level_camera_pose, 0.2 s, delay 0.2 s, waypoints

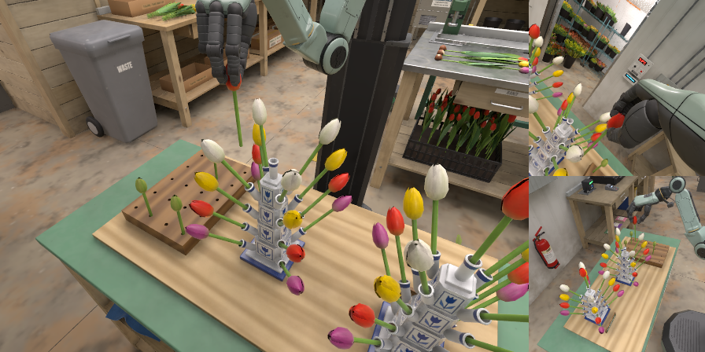R -57 193 495, -8 95 -32, -25 -32 -91, 22, tips 20 36 149, 30 76 150, 8 77 149, -13 50 72. Camera 1431, -1 66 76, 100 2 0
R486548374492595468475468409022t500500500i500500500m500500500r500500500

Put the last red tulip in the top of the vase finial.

R494542366495594466475465409007t501505499i500497499m500498500
